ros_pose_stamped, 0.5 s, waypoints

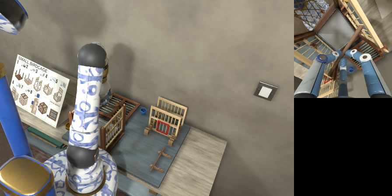R 440 184 228, 0 0 -100, 96 29 0, 12, tips 0 -12 149, 13 8 147, -12 8 147. Base. Camera -366 -392 1107, 71 29 -64, 44 -89 9
pose: {position: {x: 0.4396, y: 0.1838, z: 0.2279}, orientation: {x: -0.596, y: -0.803, z: 0.001, w: 0.002}}
gripper: {position: 0.0121}
thumb: {thumb_x: 0.0000, thumb_y: -0.0124, thumb_z: 0.1488}
index: {index_x: 0.0130, index_y: 0.0077, index_z: 0.1472}
middle: {middle_x: -0.0124, middle_y: 0.0078, middle_z: 0.1468}
base: {forward: 0.0000, left: 0.0000, turn_left: 0.000}

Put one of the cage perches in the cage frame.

pose: {position: {x: 0.4422, y: 0.1831, z: 0.1836}, orientation: {x: -0.680, y: -0.733, z: 0.002, w: 0.003}}
gripper: {position: 0.0000}
thumb: {thumb_x: 0.0000, thumb_y: 0.0010, thumb_z: 0.1429}
index: {index_x: 0.0091, index_y: -0.0022, index_z: 0.1435}
middle: {middle_x: -0.0089, middle_y: -0.0015, middle_z: 0.1432}
base: {forward: 0.0000, left: 0.0003, turn_left: 0.000}
